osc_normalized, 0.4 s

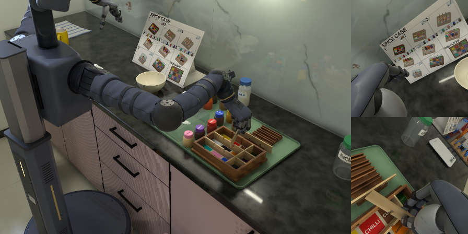R 404 -615 122, 0 5 -100, 19 -98 -5, 0, tips 15 40 125, 24 54 126, 6 55 125, -10 43 56, -22 42 51. L 480 149 334, 0 0 -100, -100 0 0, 96, tips 15 12 123, 21 -106 124, 4 -106 125, -13 -107 122, -28 -104 102. Base. Camera -621 -1148 960, 63 52 -57, 64 -77 0

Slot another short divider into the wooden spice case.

[-0.169, 0.055, -0.104, 0.013, 0.019, -0.417, 1.00, 0.000, 0.000, 0.000, 0.000, 0.000, 0.000, 0.000, 0.000, 0.000, 0.000, 0.000, 0.000, 0.000, 0.000, 0.000, 0.000, 0.000, 0.000, 0.000, 0.000, 0.000, -1.00, 0.000, 0.000, 0.000, 0.000, 0.000, 0.000, 0.000, 0.000, 0.000, 0.000, 0.000, 0.000, 0.000, 0.000, 0.000, 0.000, 0.000, 0.000]
